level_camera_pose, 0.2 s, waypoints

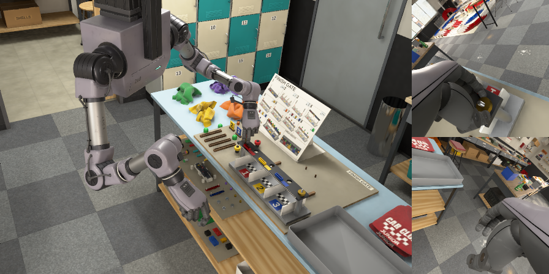R 0 879 855, 0 100 0, 87 0 -50, 43, tips 15 18 124, 23 76 125, 5 76 125, -11 40 65, -27 38 59. L 224 1040 1512, 1 100 1, 1 -1 100, 21, tips 14 -30 124, 22 -67 125, 5 -65 124, -12 -42 56, -28 -39 52. Base. Camera 1203, 2 57 82, 100 -4 0
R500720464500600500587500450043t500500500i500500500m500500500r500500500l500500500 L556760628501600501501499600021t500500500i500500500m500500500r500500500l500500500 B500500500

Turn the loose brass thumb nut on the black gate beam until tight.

R500720463500600500587500450042i500501500 L556760628500600500549500587005t503483494i499510497m500505498r500498499
